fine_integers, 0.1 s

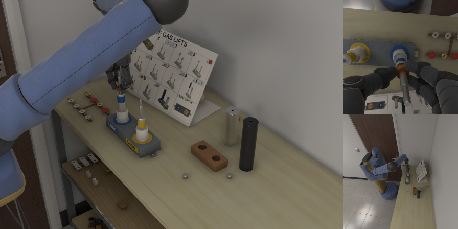R 617 -24 195, 0 5 -100, 5 100 5, 12, tips 0 -18 176, 15 16 178, -15 18 178. Base. Camera -178 -1323 1114, 51 64 -57, 78 -62 0
61704,-2401,19531,-723,-31378,-803,1231,0,-1761,17610,1517,1589,17788,-1517,1850,17778,0,0,0

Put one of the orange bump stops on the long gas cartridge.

61743,-2445,18404,-727,-31387,-826,0,0,-1068,17319,1517,1132,17665,-1517,1187,17578,4,2,-2
